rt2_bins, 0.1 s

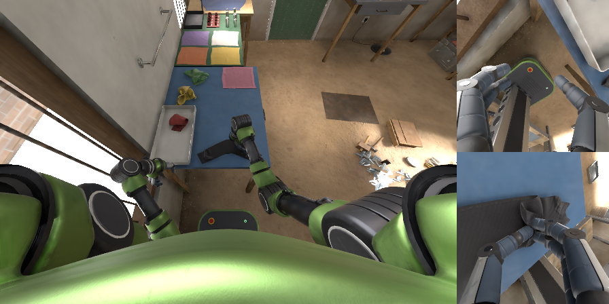R 508 -98 787, -19 -43 -88, -36 -80 47, 0, tips 0 -8 143, 12 6 145, -12 6 145. L 329 312 842, 0 0 -100, 71 -71 0, 65, tips 0 42 146, 12 -41 147, -12 -41 147. Base. Head 0 63. Camera 95 1 1575, 45 0 -89, 0 -100 0

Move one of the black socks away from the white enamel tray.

0 128 129 128 132 126 128 254 128 126 129 128 130 129 128 130 128 128 128 128 128 128 128 122 128 128 128 128 128 128 128 128 128 128 128 128 128 128
